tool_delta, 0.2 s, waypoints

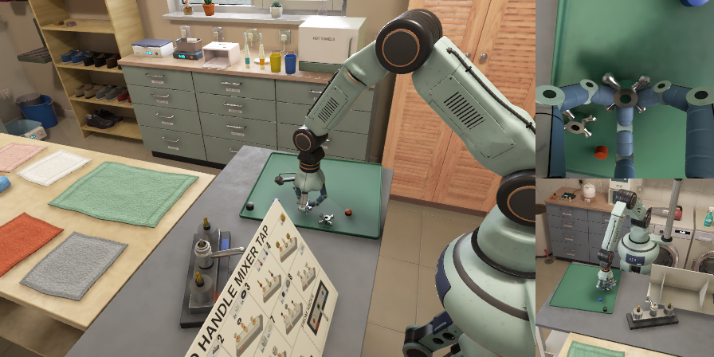R 93 721 836, 0 100 0, 39 0 92, 13, tips 0 -19 132, 16 11 131, -4 2 131. Base. Camera 738, -3 59 81, 100 5 0

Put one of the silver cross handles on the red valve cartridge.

R510465477500500495487t500506496i493493495m506497495
